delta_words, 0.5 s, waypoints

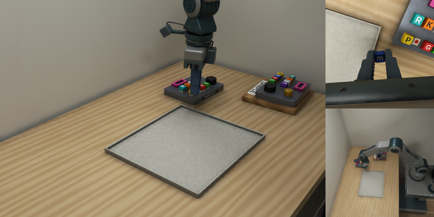R 95 431 969, 0 100 0, 27 0 96, 17. Base. Camera 1318, 1 45 89, 100 -2 0

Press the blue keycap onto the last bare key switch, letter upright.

R right 4 away 29 ccw 25 close 6 B500500500
